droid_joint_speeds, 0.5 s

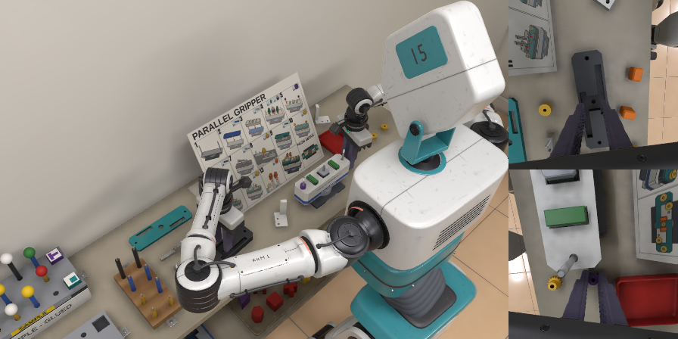R joints 88 44 -99 115 -96 81 -8, 398 -167 865, 0 0 -100, 98 -18 0, 17. L joints 107 77 -113 122 90 -82 -36, 365 344 904, 0 0 -100, -98 -18 0, 30. Torso joints 360. Base. Camera -320 747 2070, 54 -40 -74, -60 -80 0

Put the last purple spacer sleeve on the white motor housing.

[0.27, 0.03, 0.19, 0.09, 0.33, 0.26, 0.04, 1.00, 0.00, 0.00, 0.00, 0.00, 0.00, 0.00, 0.00, 0.77, 0.000, 0.000, 0.000, 0.000]
